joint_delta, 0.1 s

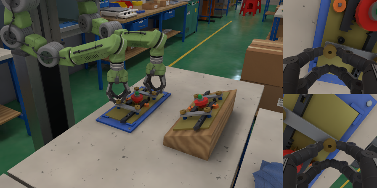R joints -19 -19 69 57 127 138 -68, 461 -70 58, 0 0 -100, -83 -56 0, 18, tips 19 -17 146, 18 17 146, -18 5 142, -18 -5 142. L joints -12 6 65 27 42 -121 67, 567 92 57, 0 0 -100, -98 -22 0, 18, tips 18 17 146, 18 -17 146, -18 -6 144, -18 5 143. Torso joints 703. Base. Camera 1057 -899 598, -44 77 -45, 87 50 0

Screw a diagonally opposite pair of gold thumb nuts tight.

R500548436531476533771485t500523489i500467483m500480489r500520489 L502534447528508485207485t500484493i500524489m500517491r500483491 B500500500
